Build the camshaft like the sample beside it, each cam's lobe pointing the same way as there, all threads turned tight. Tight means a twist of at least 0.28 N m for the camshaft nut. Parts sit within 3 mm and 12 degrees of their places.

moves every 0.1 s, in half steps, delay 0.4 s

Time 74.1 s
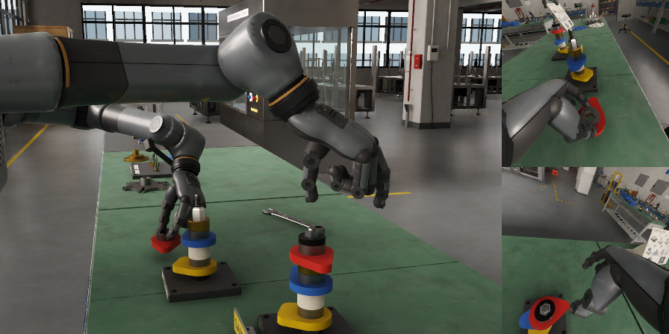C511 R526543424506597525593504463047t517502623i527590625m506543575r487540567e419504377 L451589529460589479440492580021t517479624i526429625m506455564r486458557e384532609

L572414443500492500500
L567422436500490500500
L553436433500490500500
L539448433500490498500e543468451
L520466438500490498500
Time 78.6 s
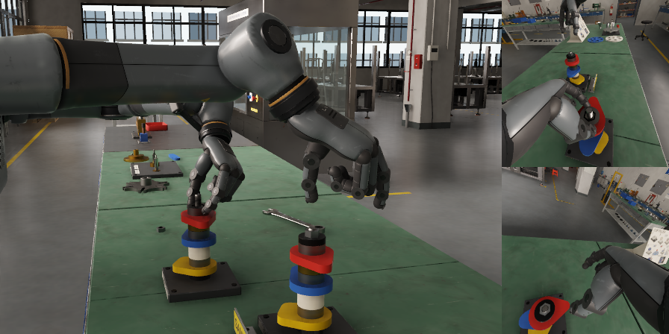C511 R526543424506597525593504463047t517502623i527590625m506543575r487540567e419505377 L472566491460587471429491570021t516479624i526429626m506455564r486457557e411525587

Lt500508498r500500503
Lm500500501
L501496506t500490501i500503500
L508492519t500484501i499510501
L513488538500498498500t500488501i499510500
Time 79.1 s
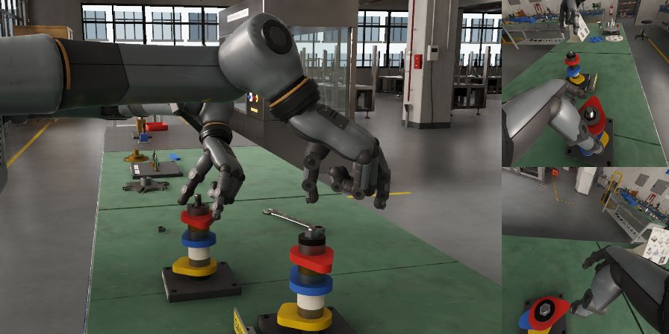C511 R526543424506597525593504463047t517502623i527590625m506543575r487540567e419505377 L472567491460587471429491570066t517510622i529399625m506456574r487460566e411525587

L510488560503492494500t500491498i499508499
L505494579507486493500t500491492i499507494e462484545
L501500597509484491500t500487485i499511488e448478556
L498508609510482489500t500491489i499511488
L492518618510482489500t500496500i500505499m500500499r500500499
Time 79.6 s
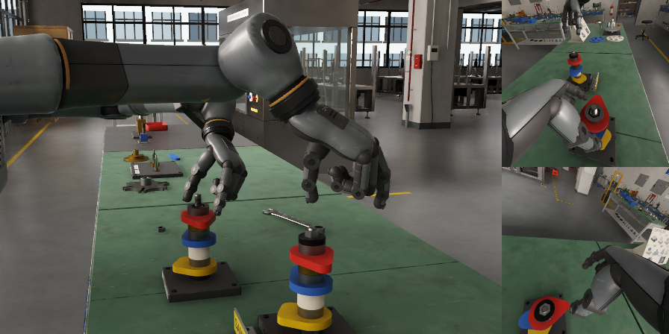C511 R526543424506597526593504463047t517502623i527590625m506543575r487540567e419505377 L474565495460587471429491570052t517499623i528407626m506456575r487460567e410524588

R500498500 L490520620509482491500t500500498i500499498m500500501r500499500
L488524621509482493500t500501500i500500499m500500501r500500501
L484526621509484493500t501494497i500507496m500500498r500500499e426488539
L482528619509484493500t500500497i500500497m500500499r500501500e427484533
L482530617509484493500t500499500i500501500
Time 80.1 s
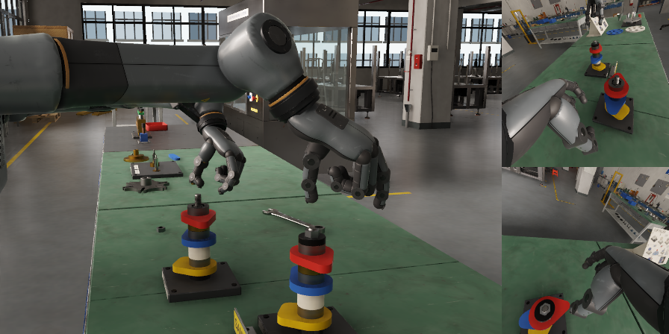C511 R526543424506596526593504463047t517502623i527590625m506543575r487540567e419504377 L474567525474593473417493556031t517486613i527420616m506456574r487460566e391521606

L480532618509484493500t499504499i500496499m500500501r500500501
L480532618511484493500t500501500i500500499
L480532618511484493500t500494499i499506498m500500498r500499498
L478534616511484493500t500501499i500499499m500500499r500500499
L478534616511484495500t500499500i500500499m500500501e457484504
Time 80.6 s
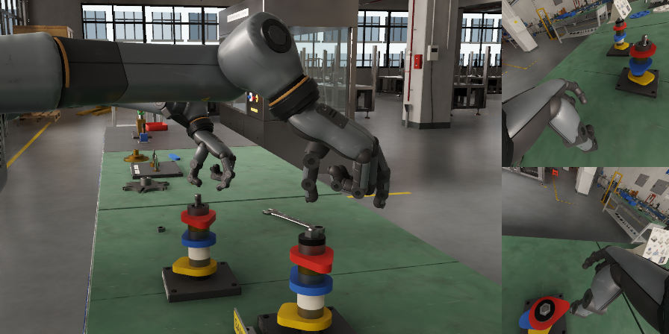C511 R526543424506596526593504463047t517502623i527590625m506543575r487540567e419504377 L470574555484596477410495543029t518484610i527422612m506456574r487460566e375518613

L476536616513482496500t500504499i500496499r500500501
L477534614513480494500t500499500i500501500m500500501
L476536606513480494500t501496499i500505499m500500497r500500498
L479534594515480496500t500501499i500500499m500500499r500500499
L483532578515482496500t500502499i500499498m500500501r500500501
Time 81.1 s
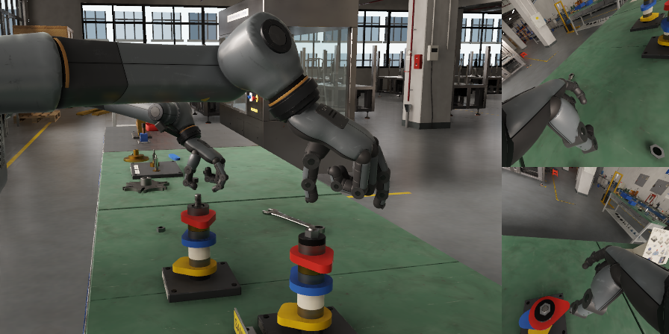C511 R526543424506597526593504463047t517502623i527590625m506543575r487540567e419505377 L464584590493599485404497527029t517484609i527422611m506456574r487460566e357515616

L488530561513484496500
L488526541508488497500
L493514521506492499500
hold
L500500500500500500500
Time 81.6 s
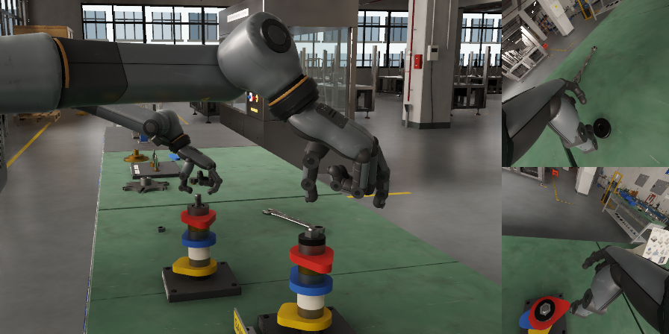C511 R526543424506597525593504463047t517502623i527590625m506543575r487540567e419505377 L459593614499600496401499511028t517484608i527423610m506456574r487460565e351515617

hold
hold
L497506490
L495514479
L492520473
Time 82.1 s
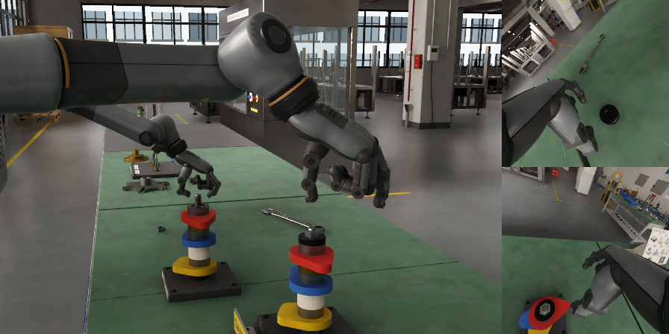C511 R526543424506597525593504463047t517502623i527590625m506543575r487540567e419505377 L458596620500600500400500504030t517485608i527422609m506456575r487460567e350515617

L492524471
L493526475
L496526481
L497522490
L499516496
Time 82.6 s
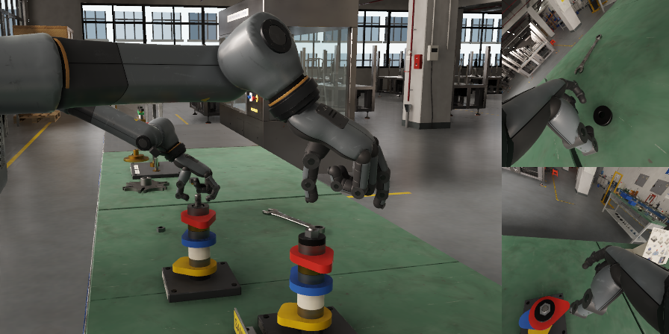C511 R526543424506597525593504463047t517502623i527590625m506543575r487540567e419505377 L457599616500600500400500505030t517485608i527422609m506456575r487460567e350517617

L498510500
L498508500
hold
hold
hold
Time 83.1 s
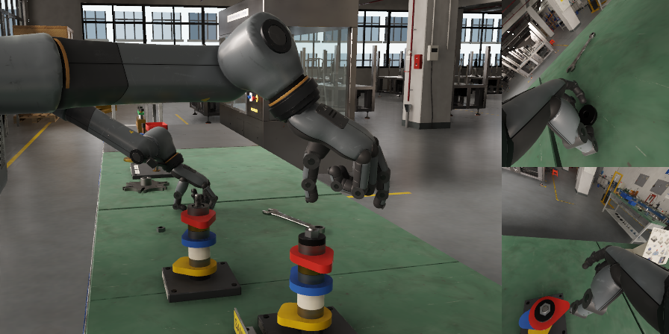C511 R526543424506597525593504463047t517502623i527590625m506543575r487540567e419505377 L456605612500600500400500505030t517485608i527422609m506456575r487460567e350519617

L500502502t500495500i499505500
L500500502t500489500i499511500
Lt500488500i499512500
Lt500490500i499505500
L500500500t501501499i500501499
Lt502498498i500505497m500500497r500500497
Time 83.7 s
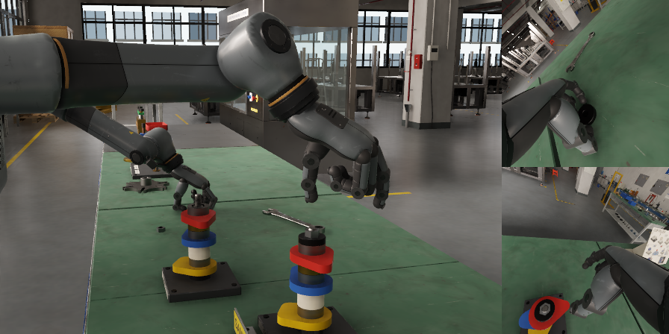C511 R526543424506597525593504463047t517502623i527590625m506543575r487540567e419505377 L456605612500600500400500505024t517482608i526427609m506456575r487460567e350519617

Lt501495497i499509495
Lt501493498m500500497r500500497
Lt500491498i499510497m500500497r500500497
Lt501491498m500500497r500500497
Lm500500497r500500497
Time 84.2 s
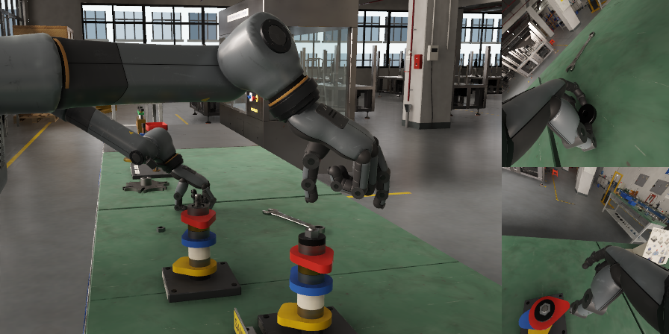C511 R526543424506597525593504463047t517502623i527590625m506543575r487540567e419505377 L456605612500600500400500505021t517480607i526430608m506456573r487459565e350519617

Lm500500497r500500497
L500498500
L500492500m500500497r500499497
L500484500
L500478500m500500497r500499498
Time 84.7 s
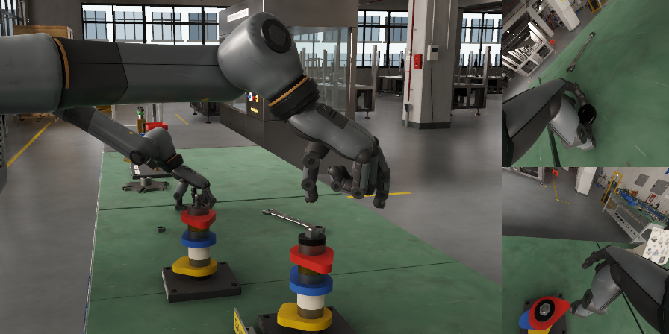C511 R526543424506597525593504463047t517502623i527590625m506543575r487540567e419505377 L456605612500600500400500505020t517479608i526430609m506456569r487459561e350519617

L498474498
L502470488
L503464476m500499499r500499499
L506456458
L510452443
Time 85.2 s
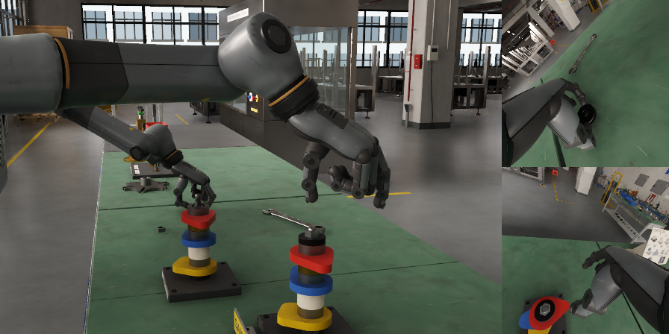C511 R526543424506597525593504463047t517502623i527590625m506543575r487540567e419505377 L456602612500600500400500504020t517479608i526430609m506456565r487458557e349518617

L512450423
L515448405e516494500
L516450393e526502501
L519454388e542510500
L519458386
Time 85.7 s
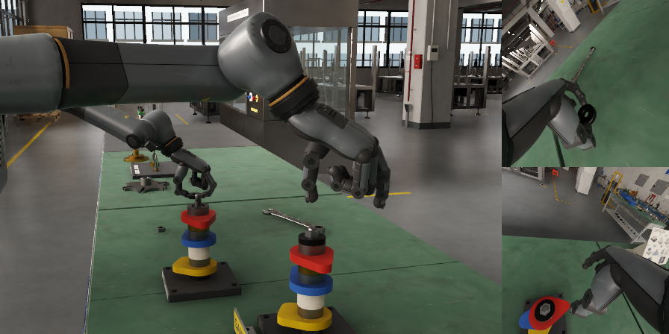C511 R526543424506597525593504463047t517502623i527590625m506543575r487540567e419505377 L458591602500600500400500504021t516479608i526430609m506455564r486457556e348514616

L518458383
L518460381
L518462381
L518464381502502500500
L518464383e597512469
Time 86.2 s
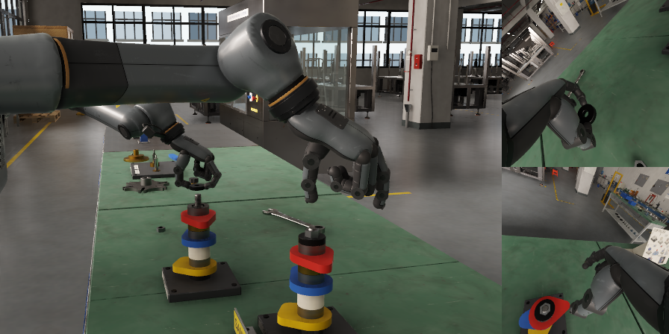C511 R526543424506597525593504463047t517502623i527590625m506543575r487540567e419504377 L463577569501600500400501504021t517479608i526430609m506455564r486457556e360517616

L518464381500500498500e596506460
L518464381
L516468383
L515468387
L514472397
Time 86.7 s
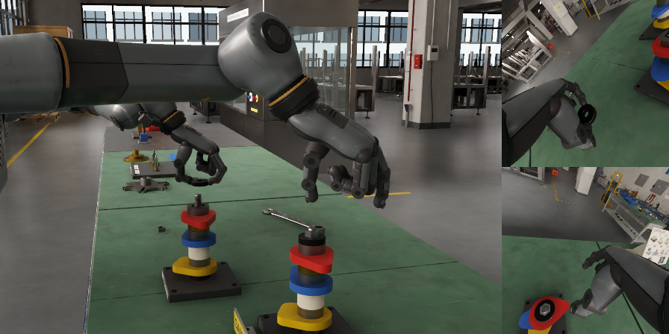C511 R526543424506597525593504463047t517502623i527590625m506543575r487540567e419504377 L468567537501600501400501505021t517479608i526430609m506455564r486457556e385522609

L512476411e563486438
L510480429
L507486446500500498500
L502492470
hold
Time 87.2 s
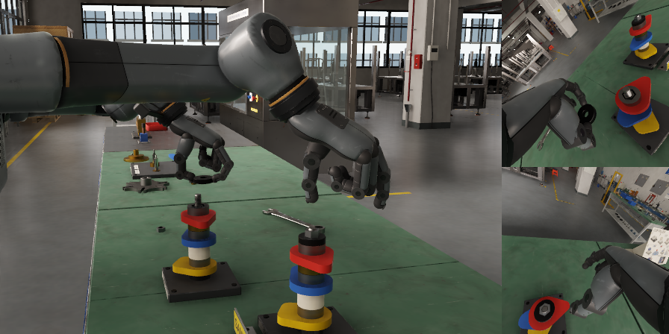C511 R526543424506597525593504463047t517502623i527590625m506543575r487540567e419504377 L472560510501600501400501505021t517479608i526430609m506455564r486457556e404523595

hold
L500500502
hold
hold
L498500488
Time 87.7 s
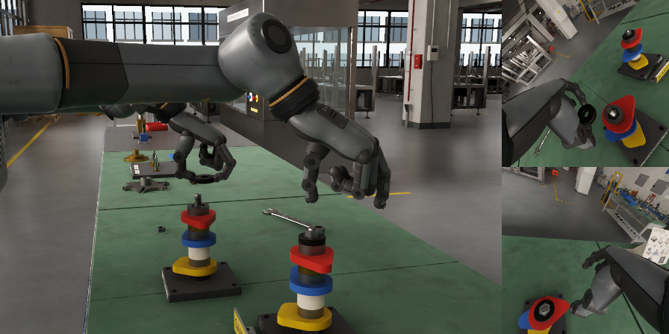C511 R526543424506597525593504463047t517502623i527590625m506543575r487540567e419504377 L473557501502600502400502504021t517479608i526430609m506455564r486457556e412521586

L495500477
L492500469
L492502467
L494506471
L495510477
L496512485
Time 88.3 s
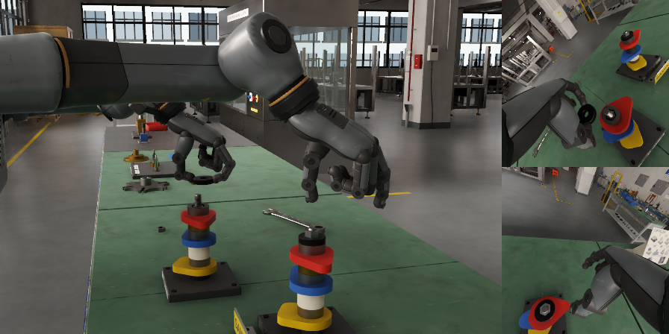C511 R526543424506597525593504463047t517502623i527590625m506543575r487540567e419504377 L473557498502600501400502504021t517479608i526430609m506455564r486457556e414521583

L497510494
L498508498
L498506500
L500506500
L500508500
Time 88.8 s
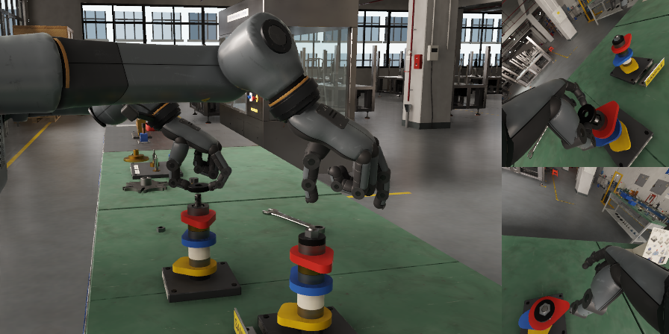C511 R526543424506597525593504463047t517502623i527590625m506543575r487540567e419504377 L471559491502600502400502504021t517479608i526430609m506455564r486457556e417522579

L500510500
L500514500
L500512500
L500512502
L500512502
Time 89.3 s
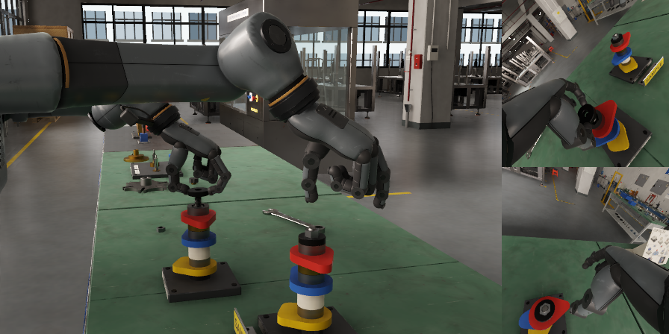C511 R526543424506597525593504463047t517502623i527590625m506543575r487540567e419504377 L471561491503600501400503504020t516479608i526430609m506455564r486457556e417523579

L500512500e500498500
L500512500
L500510500
hold
hold
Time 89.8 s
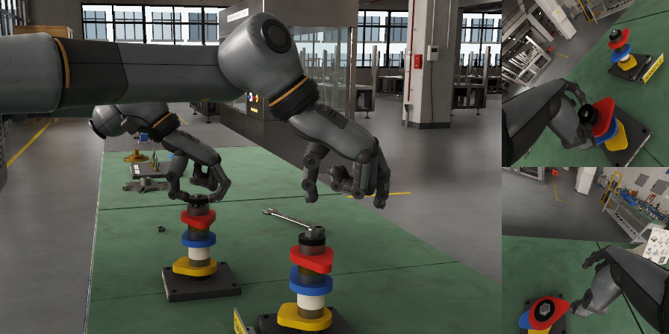C511 R526543424506597525593504463047t517502623i527590625m506543575r487540567e419504377 L471565491503600501400502505020t516479608i526430609m506455564r486457556e416525579

hold
L500502500502500500500t501496499i499505498
Lt501500500i500501500
L500500500t500501500i500499500
L501496504t500502500i500499500
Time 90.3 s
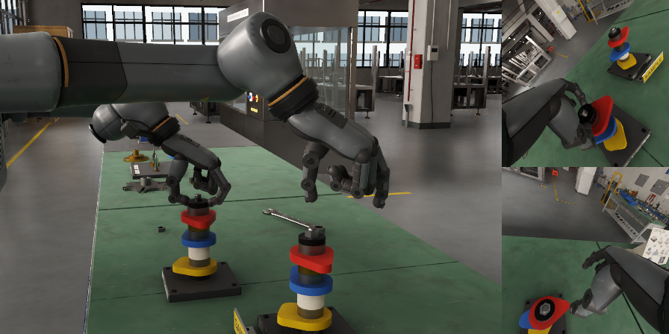C511 R526543424506597525593504463047t517502623i527590625m506543575r487540567e419504377 L471566491502600501400502505020t516479607i526430609m506455564r486457556e416524579

L502490516t500503500i500498500
L502484531500496500500t500503500i500498500
L499492552498486500500t500504500i500495500m500500501r500500501
L499506570498476500500t500502500m500501505r500501505
L495522586500470500500i500498500m500500506
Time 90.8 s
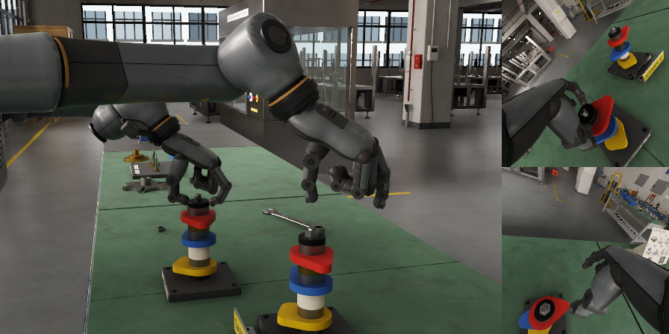C511 R526543424506597526593504463047t517502623i527590625m506543575r487540567e419504377 L471565492502600502400502505023t517481607i526428609m506455564r486457556e416524580

L491534598500470502500t501500500m500500506r500501505e457512553
L486542605500470502500m500500506r500501505e448510558
L481546608500470500500m500501505r500501505e440512558
L475550610500472500500r500501504e432514557
L469550607500472502500e428512553
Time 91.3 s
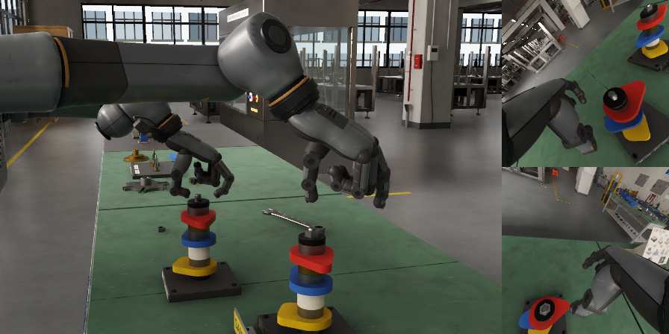C511 R526543424506596526593504463047t517502623i527590625m506543575r487540567e419504377 L470568512502600502401502483028t517484607i527423609m506455569r487458561e407526592

L462550604500472502500m500500501e425508548
L456548601500472500500e421502544
L450546600500472500500
L445544597500470500500
L435540592500468502500
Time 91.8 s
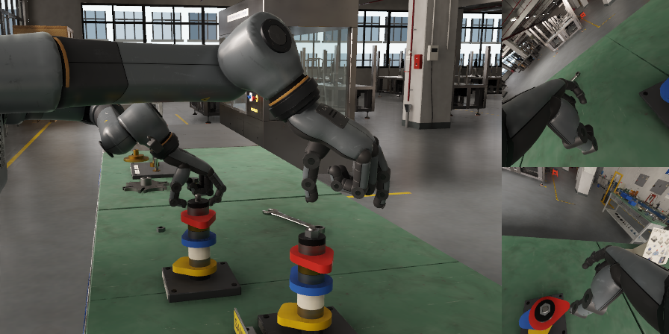C511 R526543424506597526593504463047t517502623i527590625m506543575r487540567e419504377 L463582541501600501409501458028t517484607i527424609m506456574r487460567e389529607

L430536583500468502500
L432530570500466500500e436482514
L436524554500466500500e446486509
L451514532500474502500e457514504
L466510514500482502500e458566496
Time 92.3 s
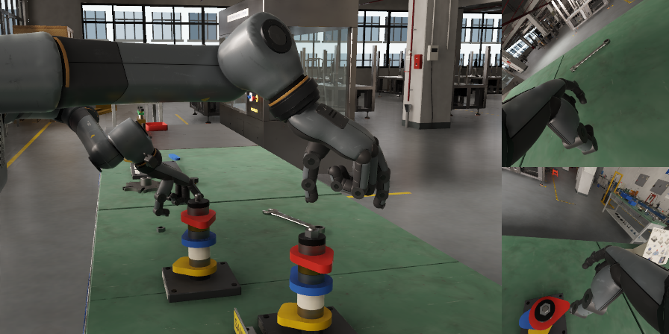C511 R526543424506597526593504463047t517502623i527590625m506543575r487540567e419504377 L449592565500600500423500436028t517484607i527424609m506456575r487460567e370528614

L477506509502488502500e461584491
L487504506502492500500e477550493
L496500501e494514497
L500500500e500502500
hold
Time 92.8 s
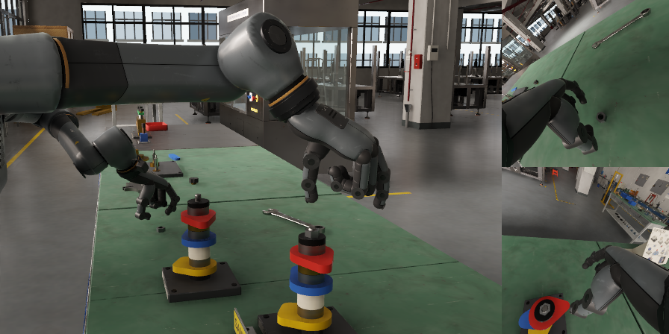C511 R526543424506597526593504463047t517502623i527590625m506543575r487540567e419504377 L435597575500600500441500419028t517484607i527424609m506456575r487460567e353536616

L504502497500502500500t500495500i500505500
L509508491500504500500
L512514483500506500500i500505500
L515520482500508502500t500497500i500505500
L516522484500508500500
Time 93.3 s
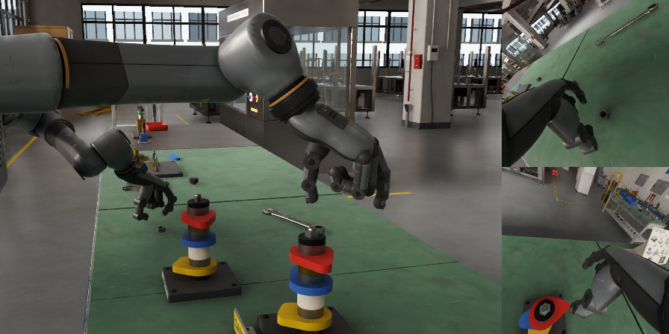C511 R526543424506597526593504463047t517502623i527590625m506543575r487540567e419504377 L434597575500600500442500418027t517483608i527425609m506456575r487460567e352538615

L512522489500506500500t500498500
L505520493t500498500
L503516496t500497500
L500512498t500500499i500503499m500500499
L500508500t499500500i500500499m500499500
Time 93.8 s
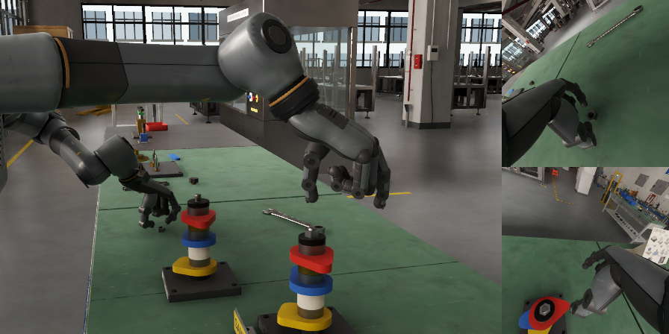C511 R526543424506597525593504463047t517502623i527590625m506543575r487540567e419504377 L438602571499600500437500422017t518478608i526432609m506456575r487460567e356544614

Lt500499500m500500501
Lt500500501i500499501m500500501
Li500501500
Lt500498499i500504499m500500497r500500498
Lt500496499i500505499r500500497
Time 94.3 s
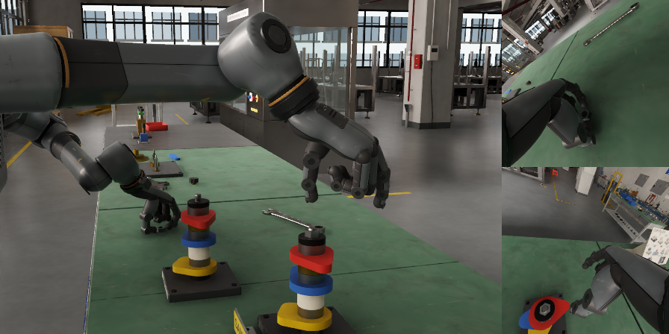C511 R526543424506597526593504463047t517502623i527590625m506543575r487540567e419504377 L438605571500600500437500422015t518475607i526432608m506456575r487460567e356545613

Lt500494499i499506498m500500497
L500500502t501492498i500507497m500500497r500500497
Lt501492499i500507498m500500497r500500497
Lm500500497
Li499506498m500500497r500500497
Lt500493498i499507498m500500497
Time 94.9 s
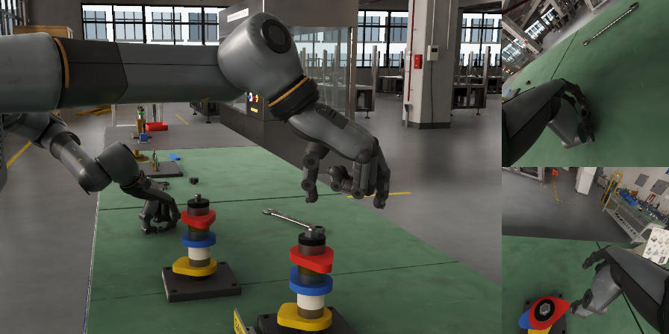C511 R526543424506597526593504463047t517502623i527590625m506543575r487540567e419504377 L438605571499600500437500422007t518471606i525439607m506456572r487460563e356545613

Li499508497m500500497r500500497
Lt501493497m500500497
Lt501492497i499509496m500500497r500499498
hold
hold
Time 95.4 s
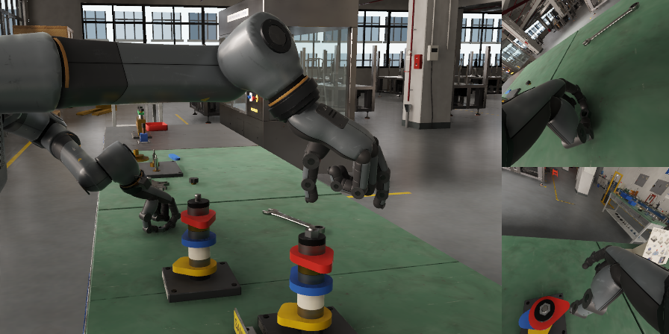C511 R526543424506597526593504463047t517502623i527590625m506543575r487540567e419504377 L438605571500600500437500422005t517469607i525439608m506456567r487460559e356545613

Lt502492497m500499499r500499499
hold
hold
hold
hold
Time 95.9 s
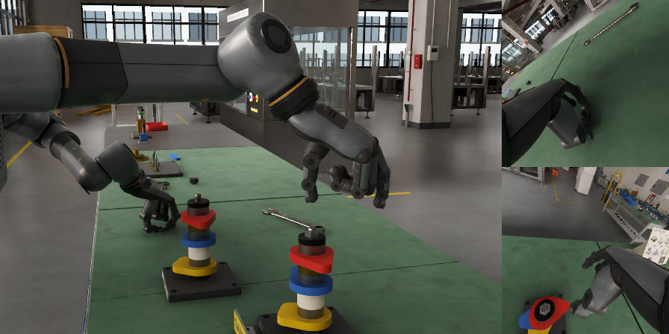C511 R526543424506597526593504463047t517502623i527590625m506543575r487540567e419504377 L438605571500600500437500422005t517469607i525439608m506456564r487459557e356545613

L500494500
L500486500
L500478500
L502476498
L517476494
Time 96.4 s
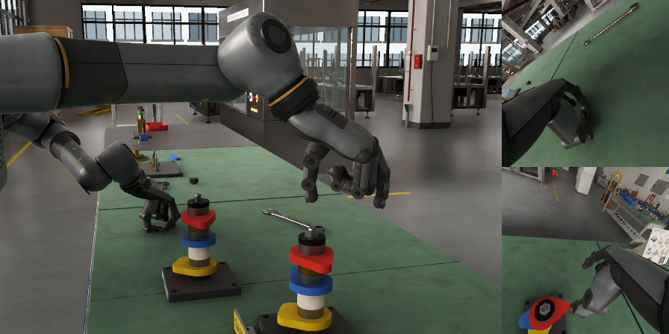C511 R526543424506597525593504463047t517502623i527590625m506543575r487540567e419504377 L438604571499600500437500422006t517469607i525439608m506455564r487458557e356545613

L532474490500498500500
L544468476500488500500e560518486
L548462456498478500500
L550452432500474500500
L546446415500474500500e625494452
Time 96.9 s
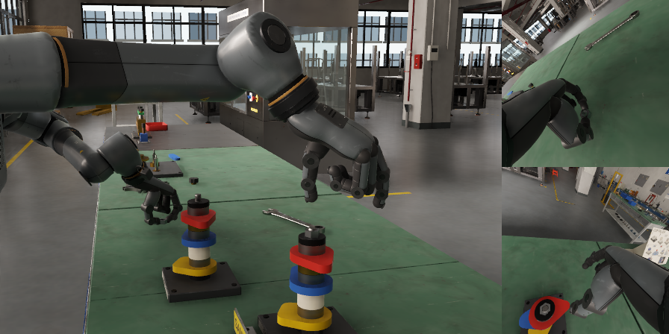C511 R526543424506597525593504463047t517502623i527590625m506543575r487540567e419504377 L442598570500600500438500422006t517469607i525439608m506455564r487458557e360545613

L538446412500478500500e630420463
L529450419500480500500e616384465
L523450416500480500500e603380451
L521442404498480500500e598382428
R500500502e500500500 L520438394498478500500e587392411
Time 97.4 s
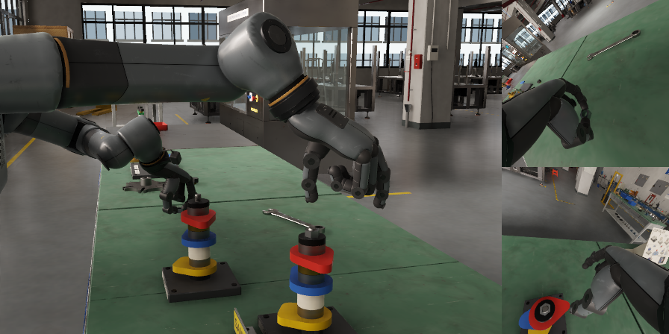C511 R526543424506597525593504463047t517502623i527590625m506543575r487540567e419504377 L453587554500600500454500411006t517469607i525439608m506455564r487458557e382549604

R500500500 L517440387498478502500e575400395
L513442385498478502500e558396385
R498498498 L511444385498478500500e539392378
L508448392500476500500e521402374
L507456402500476500500e506418378
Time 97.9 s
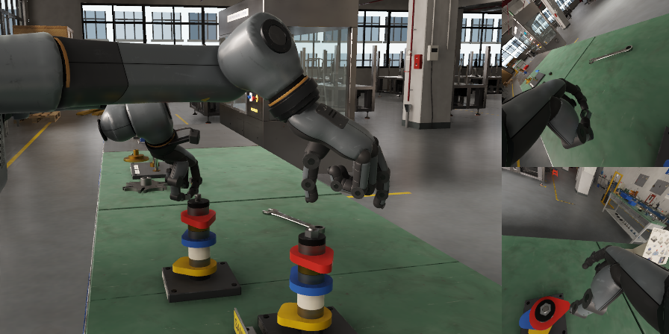C511 R526543424506597525593504463047t517502623i527590625m506543575r487540567e419504377 L460571526500600500474500403006t517469607i525439608m506455564r487458557e415513582

L507466416498478500500e497438391
L509478433498482500500e492460410
L508486453498486500500e493478434
L505494478498492500500e496492467
R500500502
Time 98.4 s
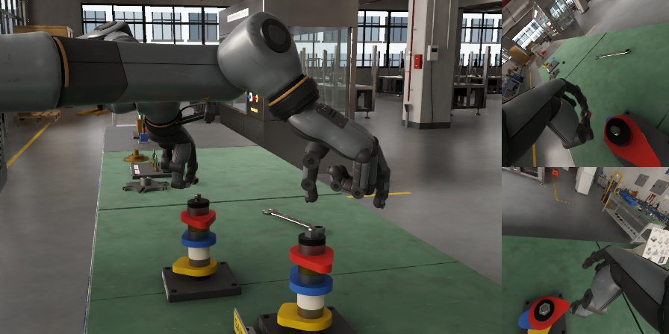C511 R526543424506597525593504463047t517502623i527590625m506543575r487540567e419504377 L463559498500600501496501400006t517469607i525439608m506455564r487458557e420489549

L500500502
hold
L504500499
L515502496e496492483
L523504495e494488473
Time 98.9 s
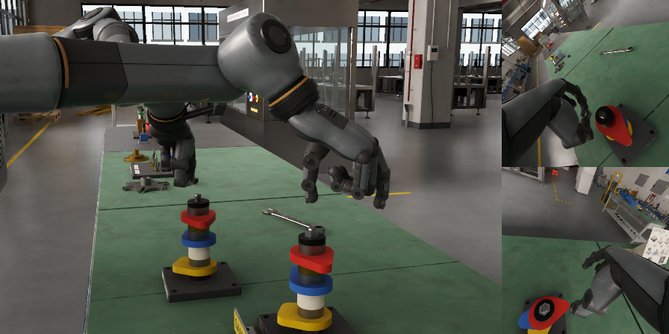C511 R526543424506597525593504463047t517502623i527590625m506543575r487540567e419504377 L464557492500600500504500400006t517469607i525439608m506455564r487458557e419486540

L525506497e496494473
L518512498e497500479
L510512499e496498483
L504510501e496494487
L500508500e495492489
